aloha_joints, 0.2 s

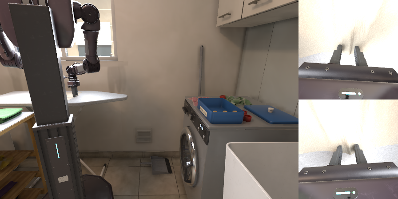R joints 13 -2 -21 71 -25 -83 -21, 477 -56 42, 0 0 -100, 92 -39 0, 31. L joints 32 3 -9 46 -30 -75 -80, 581 177 42, 0 0 -100, -90 44 0, 31. Torso joints 945. Base. Camera -958 -191 407, 89 -33 -30, -35 -94 0
[0.564, 0.054, -0.165, 0.797, -0.532, -1.312, -1.393, 0.28, 0.233, -0.036, -0.361, 1.240, -0.441, -1.453, -0.375, 0.28, 0.945, 0.000, 0.000, 0.000]

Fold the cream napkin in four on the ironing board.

[0.567, 0.053, -0.171, 0.779, -0.516, -1.299, -1.387, 0.19, 0.233, -0.034, -0.366, 1.230, -0.430, -1.443, -0.366, 0.19, 0.945, 0.000, 0.000, 0.000]
